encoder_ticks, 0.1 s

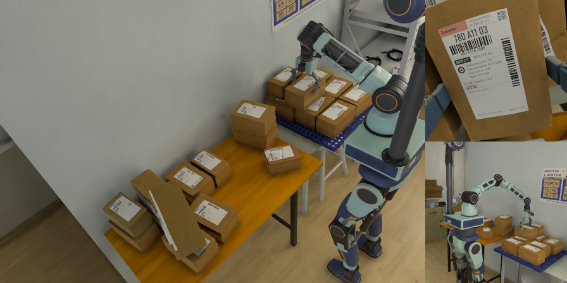R joints -7 62 -48 87 55 54 32, 556 -224 911, 4 0 -100, -100 1 -4, 134. Torso joints 450. Base. Camera -333 1048 2027, 60 -41 -68, -67 -72 -16
1968,2759,1499,3036,2678,2666,2409,134,450,0,0,2048

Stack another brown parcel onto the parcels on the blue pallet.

1966,2735,1505,3067,2693,2640,2383,134,450,0,0,2048
